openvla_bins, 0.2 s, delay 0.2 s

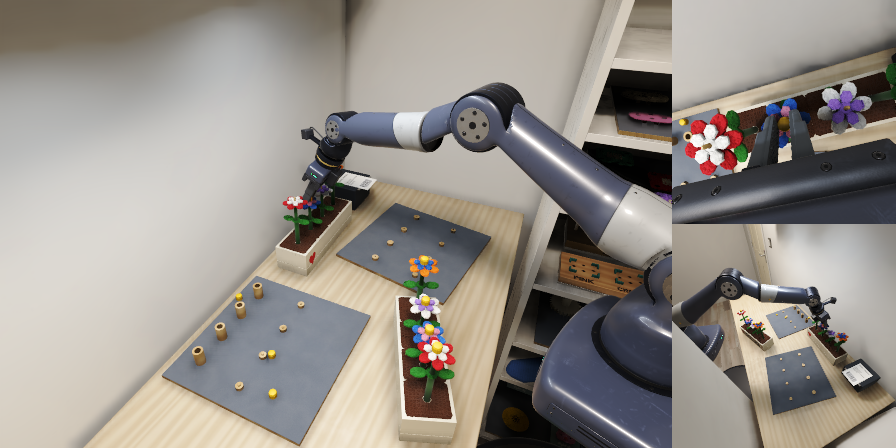R -69 -76 1080, -39 62 68, 43 -53 73, 15. Base. Camera 733, -1 -82 -57

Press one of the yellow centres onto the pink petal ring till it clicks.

128 129 129 128 128 128 12 128 128 128
